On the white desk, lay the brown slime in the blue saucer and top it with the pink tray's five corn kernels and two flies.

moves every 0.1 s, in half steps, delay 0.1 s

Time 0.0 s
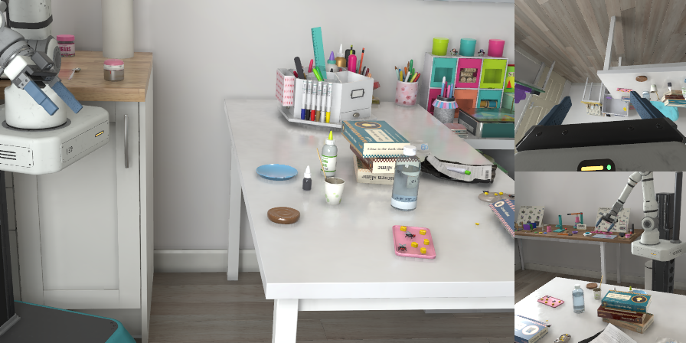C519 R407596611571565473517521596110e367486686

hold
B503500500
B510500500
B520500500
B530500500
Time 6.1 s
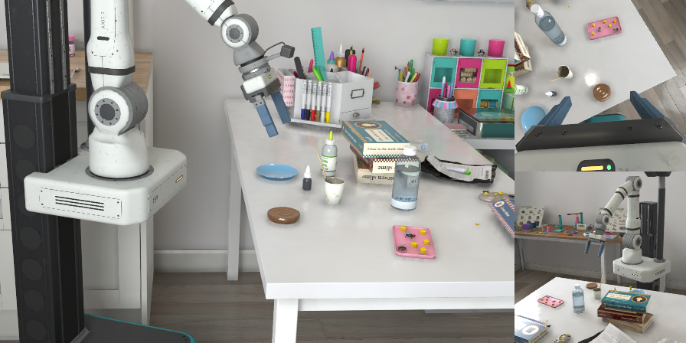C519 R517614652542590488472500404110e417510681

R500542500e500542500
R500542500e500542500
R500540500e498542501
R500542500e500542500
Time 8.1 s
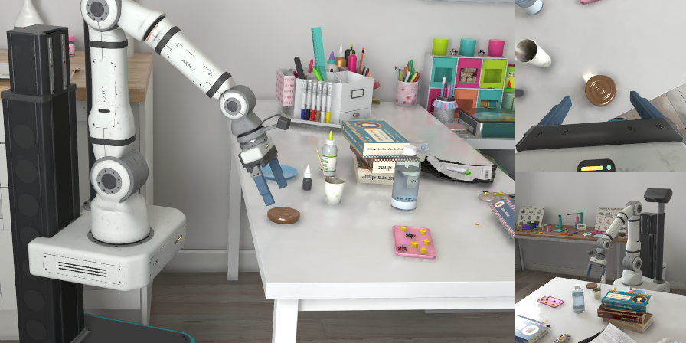C519 R517653652542590488472500404110e415552681

hold
hold
R513508495500500500486
R529516492500500500476
R544526487
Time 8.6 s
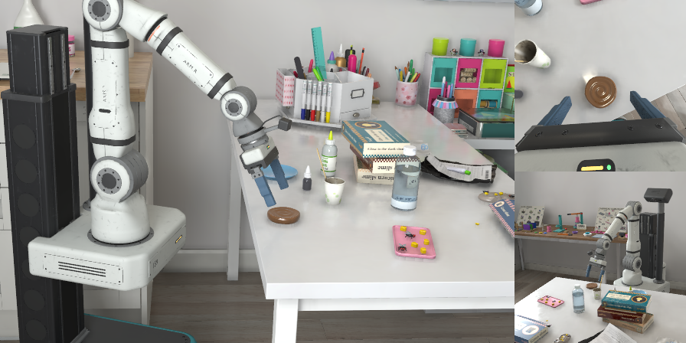C519 R520655651542590488472500404107e419552680

R550528485499502498500
R543534485
R532534489
R519530493
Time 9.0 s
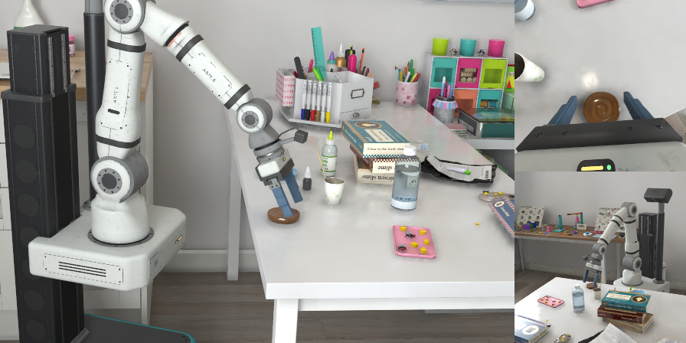C519 R528660648543590487471500404086e429552677

R511524496
R504516499
R500510500
R500504500
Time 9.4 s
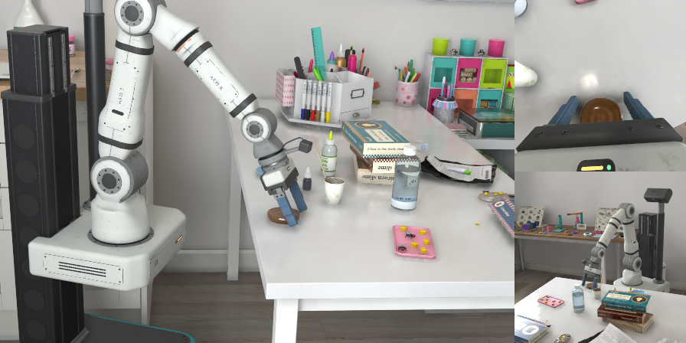C519 R530665648543590487471500404086e435553676

hold
hold
R500500500500500500460
R500500500500500500460
R500500500500500500460
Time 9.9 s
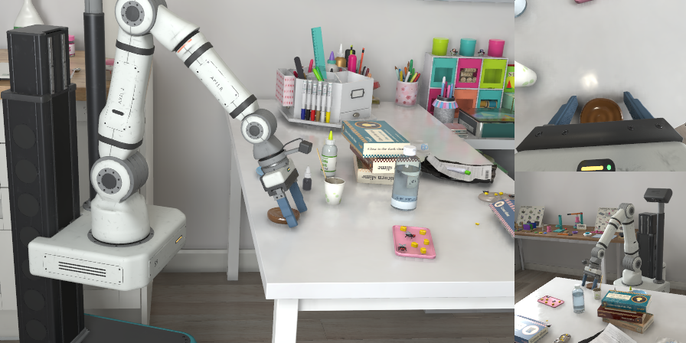C519 R530665648543589487471500404086e436553675

R500500500500500500460
R500500500500500500460
R500500500500500500460
R498500501500500500490
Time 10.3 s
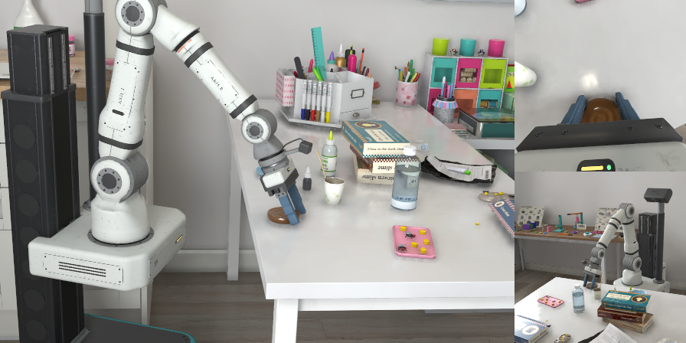C519 R530665648543589487471500404052e436553675

R498500501500500500490
R500500500500500500490
R500500500500500500490
R500500500500500500490
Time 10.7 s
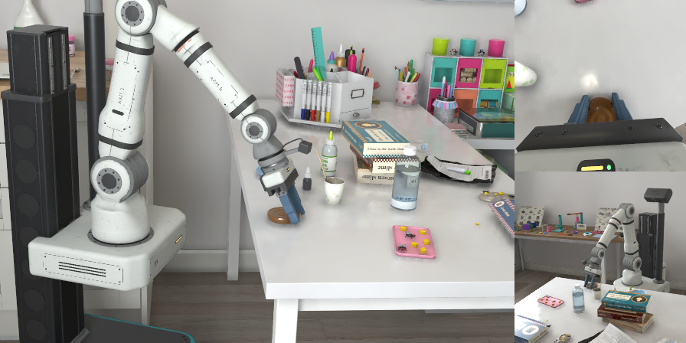C519 R530665648543589487471500404038e436553675

R500500500500500500490
R500500500500500500490
R500500500500500500493
hold
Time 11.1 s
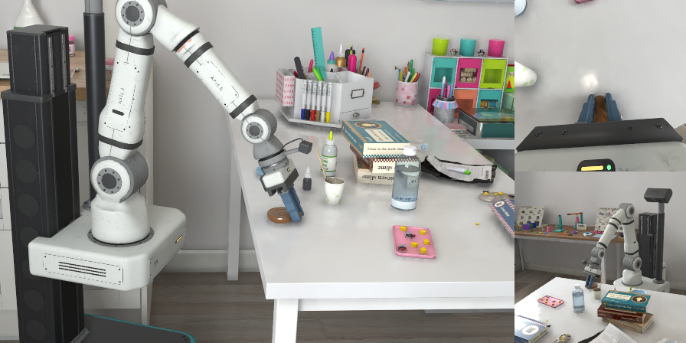C519 R530665648543589487471500404019e436553675

hold
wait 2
R496484501
R492466503
R489442504
